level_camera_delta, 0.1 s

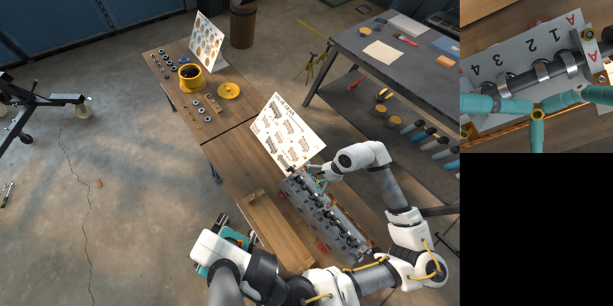R 399 805 234, -1 100 -1, 35 1 94, 8, tips 0 -9 166, 9 5 167, -10 6 166. Base. Camera 1016, -1 90 44, 100 1 0

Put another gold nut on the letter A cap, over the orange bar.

R471510567502472499492t500506496i492495495m508496496 B500500500
